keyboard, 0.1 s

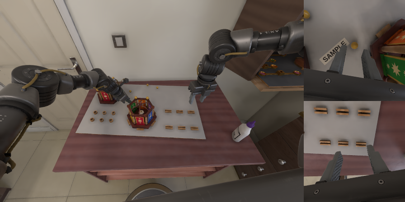R 230 458 406, 0 100 0, 97 0 23, 50. L -154 606 538, 38 89 25, 56 0 -83, 31. Base. Camera 663, 0 75 66, 100 0 0

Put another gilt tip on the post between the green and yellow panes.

L> d4 f8 w3
